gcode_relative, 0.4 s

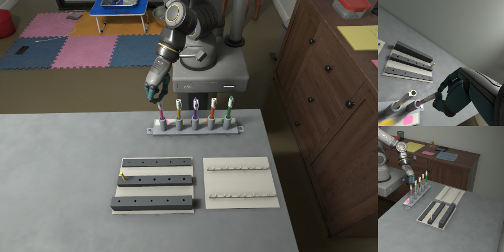R 386 -122 142, 8 -6 -99, 77 -63 10, 0, tips 14 30 91, 16 44 92, 6 38 53. Base. Camera 839 -30 602, -62 -1 -79, 0 100 -2

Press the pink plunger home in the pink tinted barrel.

G91 G1 X0.2 Y0.2 Z6.0 A0.0 B0.0 C0.0 S0.1
M100 (thumb) -1.3 -5.4 3.5
M100 (index) -1.3 4.6 3.7
M100 (middle) 0.0 0.0 -0.9
